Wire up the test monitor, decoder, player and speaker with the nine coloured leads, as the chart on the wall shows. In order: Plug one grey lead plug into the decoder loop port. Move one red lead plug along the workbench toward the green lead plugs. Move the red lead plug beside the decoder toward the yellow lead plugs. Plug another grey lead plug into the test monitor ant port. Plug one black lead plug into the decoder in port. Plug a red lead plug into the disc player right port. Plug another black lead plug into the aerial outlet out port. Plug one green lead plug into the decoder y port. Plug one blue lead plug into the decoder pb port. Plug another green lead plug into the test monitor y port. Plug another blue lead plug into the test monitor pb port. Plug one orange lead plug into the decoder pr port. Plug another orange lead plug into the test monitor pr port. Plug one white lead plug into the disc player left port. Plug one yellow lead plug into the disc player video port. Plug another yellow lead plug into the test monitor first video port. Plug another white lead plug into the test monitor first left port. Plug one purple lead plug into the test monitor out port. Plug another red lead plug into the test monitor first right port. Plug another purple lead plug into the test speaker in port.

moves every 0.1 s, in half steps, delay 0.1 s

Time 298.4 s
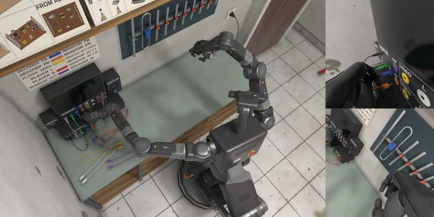C564 R566769462500600500417500556008t518531606i518564608m507543574r490540566l478539560e647771446 L401866417454584529580525555001t518466606i519445609m506455562r490457556l478458551e494831354

L502496498500498502500t500495497i501506496l500500499
Lt500496498i501505497
Ll501500500
Lm500501501r500500501
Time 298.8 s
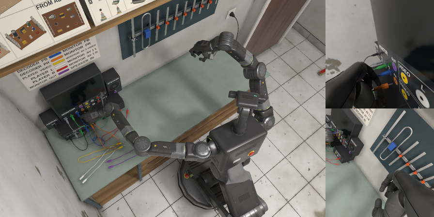C564 R567769462500600500417500556008t518531606i518564608m507543574r490540566l478539560e647771446 L401866417453584528579526555001t517466606i519445609m506455562r490457556l478458551e494831355

L500496502500498500500
L494496506502492500500
L493496509502488502500
L495498508
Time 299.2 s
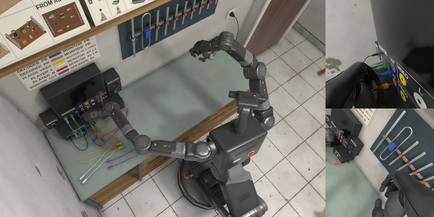C564 R567769462500600500417500556008t518531606i518564608m507543574r490540566l478539560e647771446 L400866418452583527577525558001t517466606i519445609m506456563r490457557l478458551e494831358

L496496506
L498494506
L500492504
hold
